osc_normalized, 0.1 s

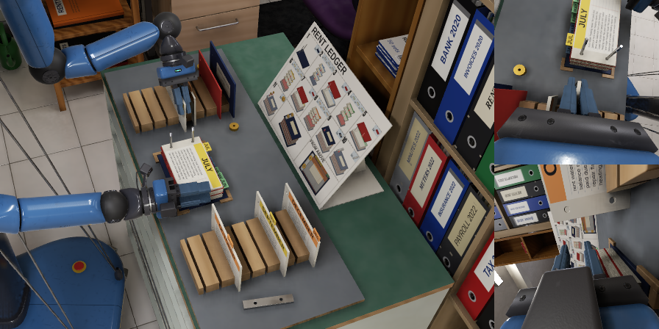R 524 -75 94, 98 22 0, 0 0 -100, 28. L 460 202 103, 21 -56 -80, -94 -35 1, 9. Base. Camera 552 -1041 1309, 5 66 -75, 100 -2 5

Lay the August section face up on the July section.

[0.000, 0.000, 0.000, 0.000, 0.000, 0.000, 0.41, 0.026, -0.069, 0.116, -0.022, -0.005, 0.002, 1.00, 0.000, 0.000, 0.000]
